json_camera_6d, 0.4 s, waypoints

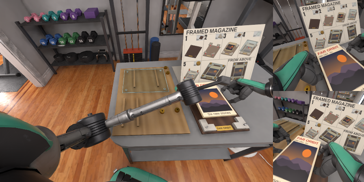R 412 24 516, -41 59 70, 0 -77 64, 26, tips 11 18 124, 15 74 125, 6 43 72, -10 41 64, -21 39 58. L 262 29 523, 50 56 66, 3 75 -66, 14, tips 15 -27 123, 15 -69 124, 7 -43 69, -10 -40 61, -21 -40 55. Base. Head 19 42. Camera 1296, -4 -66 -75
{"right": {"position": [0.412, 0.024, 0.516], "rotation": [-0.913, -0.266, -0.309, 0.005, -0.765, 0.644], "gripper": 0.026, "thumb": [0.011, 0.018, 0.124], "index": [0.015, 0.074, 0.125], "middle": [0.006, 0.043, 0.072], "ring": [-0.010, 0.041, 0.064], "little": [-0.021, 0.039, 0.058]}, "left": {"position": [0.262, 0.029, 0.523], "rotation": [0.868, -0.345, -0.356, 0.029, 0.753, -0.658], "gripper": 0.014, "thumb": [0.015, -0.027, 0.123], "index": [0.015, -0.069, 0.124], "middle": [0.007, -0.043, 0.069], "ring": [-0.010, -0.040, 0.061], "little": [-0.021, -0.040, 0.055]}, "base": [0.000, 0.000, 0.000], "head": [0.340, 0.739]}

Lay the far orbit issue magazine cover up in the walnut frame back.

{"right": {"position": [0.444, 0.045, 0.526], "rotation": [-0.912, -0.235, -0.336, -0.041, -0.763, 0.645], "gripper": 0.025, "thumb": [0.015, 0.018, 0.124], "index": [0.015, 0.074, 0.125], "middle": [0.006, 0.043, 0.072], "ring": [-0.010, 0.041, 0.064], "little": [-0.021, 0.039, 0.058]}, "left": {"position": [0.297, 0.056, 0.528], "rotation": [0.867, -0.369, -0.335, 0.063, 0.749, -0.660], "gripper": 0.023, "thumb": [0.015, -0.020, 0.125], "index": [0.016, -0.074, 0.126], "middle": [0.007, -0.044, 0.069], "ring": [-0.010, -0.040, 0.060], "little": [-0.020, -0.040, 0.055]}, "base": [0.000, 0.000, -0.001], "head": [0.340, 0.737]}
